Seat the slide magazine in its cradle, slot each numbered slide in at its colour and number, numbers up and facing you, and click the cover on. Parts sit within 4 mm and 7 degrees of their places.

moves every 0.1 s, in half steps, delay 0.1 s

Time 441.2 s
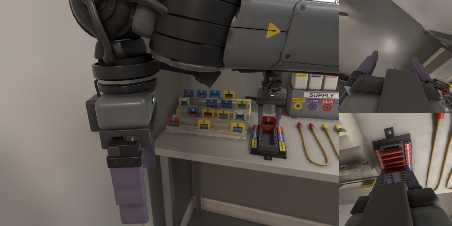C520 R588589445500600500592500462049e593460496 L487548310500600500503500600094e575510303

R500506500
hold
hold
hold
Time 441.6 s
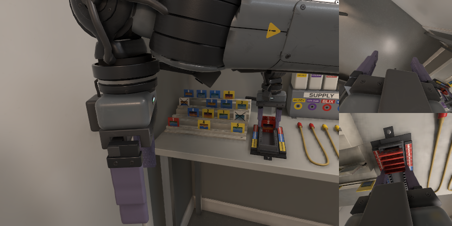C520 R588591445500600500592500462049e592461496 L487548310500600500503500600094e575510303

hold
R500500500500500500507
hold
hold
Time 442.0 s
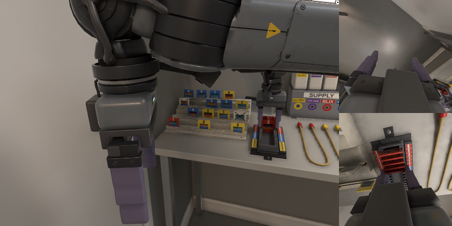C520 R588591445500600500592500462049e592461496 L487548310500600500503500600094e575510303

hold
hold
R500490500
R500478500
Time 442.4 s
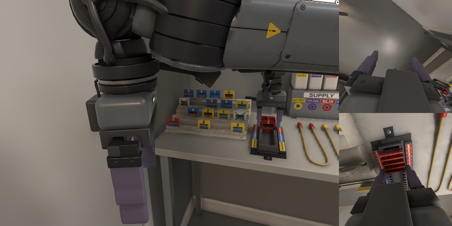C520 R588591445500600500592500462056e592461496 L487548310500600500503500600094e575510303

R497454503
R491428503
R467424510
R438440516
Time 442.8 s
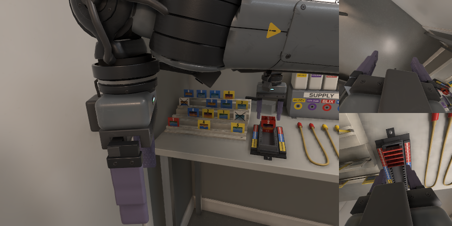C520 R587580446500600500592500462056e597455499 L487548310500600500503500600094e575510303

R412466521
R401492525
R397508527
R397512527e443506482
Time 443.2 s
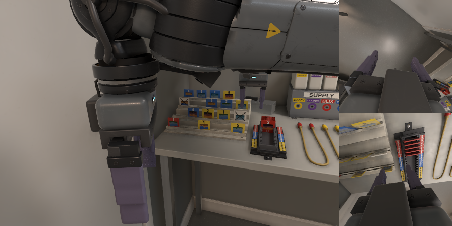C520 R570572450500600500592500462056e595450500 L487548310500600500503500600094e575510303

R395512527e441508479
R393512528
R397512527
R397510527
